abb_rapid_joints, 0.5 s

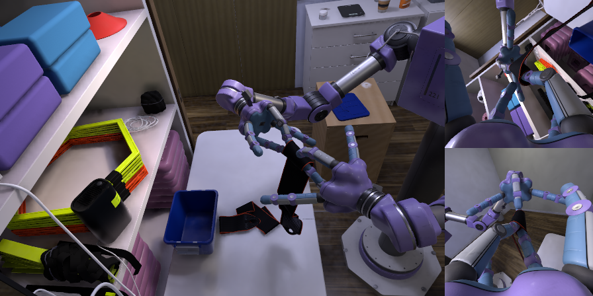R joints 53 16 72 141 -123 138, 687 -138 553, 0 99 -14, 49 -12 -86, 0, tips 0 -11 182, 115 0 177, -1 8 183, -128 0 172. L joints 54 -6 74 115 -114 -5, 694 -64 564, 0 -99 -14, -17 14 -98, 19, tips 0 19 179, 146 0 158, 0 -19 179, -146 0 158. Camera 1078 303 1140, -30 -66 -69, -83 54 -15
T_ROB_R: MoveAbsJ [52.7,15.9,72.2,141.2,-123.2,137.9], vmax, fine, tool0;
T_ROB_R: g_MoveTo 0.0;
T_ROB_R: Set_thumb [0.0,-10.6,182.0];
T_ROB_R: Set_index [115.4,0.0,177.2];
T_ROB_R: Set_middle [-1.3,7.9,182.9];
T_ROB_R: Set_ring [-128.0,0.0,171.7];
T_ROB_L: MoveAbsJ [53.9,-6.4,73.7,114.9,-114.2,-4.8], vmax, fine, tool0;
T_ROB_L: g_MoveTo 18.8;
T_ROB_L: Set_thumb [0.0,19.3,178.6];
T_ROB_L: Set_index [145.7,0.0,157.8];
T_ROB_L: Set_middle [0.0,-19.1,178.8];
T_ROB_L: Set_ring [-145.9,0.0,157.6];

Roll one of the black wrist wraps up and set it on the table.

T_ROB_R: Set_thumb [0.0,4.4,174.0];
T_ROB_R: Set_index [115.9,0.0,177.5];
T_ROB_R: Set_middle [0.1,-10.8,173.2];
T_ROB_R: Set_ring [-129.3,0.0,171.1];
T_ROB_L: g_MoveTo 19.2;
T_ROB_L: Set_thumb [0.0,19.4,178.6];
T_ROB_L: Set_index [146.1,0.0,157.4];
T_ROB_L: Set_middle [0.0,-19.4,178.2];
T_ROB_L: Set_ring [-146.3,0.0,157.8];
